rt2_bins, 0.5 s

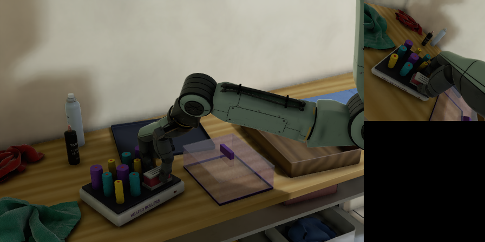R 414 244 68, 1 1 -100, 99 11 1, 12, tips 20 35 148, 21 78 150, 8 54 76, -14 51 67. Base. Camera -453 753 691, 75 -50 -44, -57 -82 -3

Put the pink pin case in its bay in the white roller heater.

0 128 128 146 128 128 128 208 128 123 128 127 133 128 128 127 134 128 127 133 128 128 128
